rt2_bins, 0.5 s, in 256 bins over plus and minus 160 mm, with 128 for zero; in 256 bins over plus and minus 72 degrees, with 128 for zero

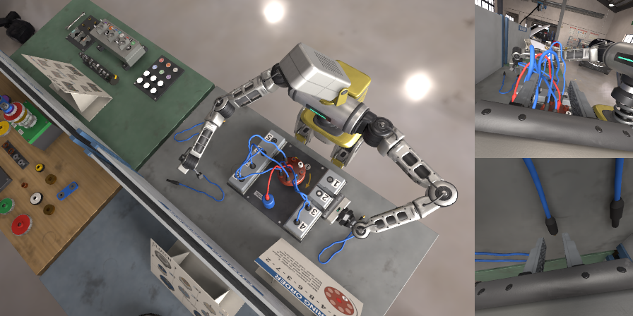R 571 -445 46, 3 -51 -86, 100 7 0, 29. L 364 169 300, -5 -100 5, -100 5 0, 51. Base. Camera 671 304 1539, -17 -34 -92, -64 75 -16

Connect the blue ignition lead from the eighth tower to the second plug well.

0 128 128 114 127 128 128 188 128 128 128 128 128 128 138 128 128 128
